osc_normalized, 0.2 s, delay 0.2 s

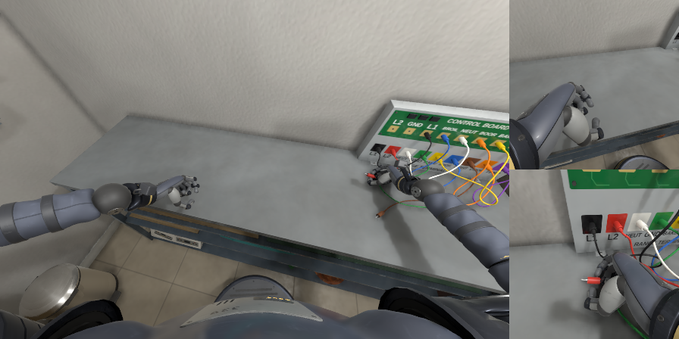R 537 -507 1, 37 43 -82, 76 -65 1, 14, tips 17 27 107, 18 67 108, 7 44 74, -10 40 66, -21 39 59. L 411 183 90, -10 -57 -82, -98 18 0, 13, tips 17 -27 107, 17 -67 107, 7 -44 74, -10 -40 66, -22 -39 60. Base. Head -2 52. Camera 125 -2 598, 62 -2 -79, -3 -100 0

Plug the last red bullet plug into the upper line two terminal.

[0.000, 0.000, 0.000, 0.000, 0.000, 0.000, 0.86, 0.000, 0.016, 0.000, 0.000, -0.015, 0.000, 0.000, 0.000, 0.000, 0.000, 0.000, 0.000, 0.000, 0.000, 0.000, 0.000, 0.000, 0.000, 0.000, 0.000, 0.000, 0.72, 0.000, 0.000, 0.000, 0.000, 0.000, 0.000, 0.000, 0.000, 0.000, 0.000, 0.000, 0.000, 0.000, 0.000, 0.000, 0.000, 0.000, 0.000, 0.000, 0.000]
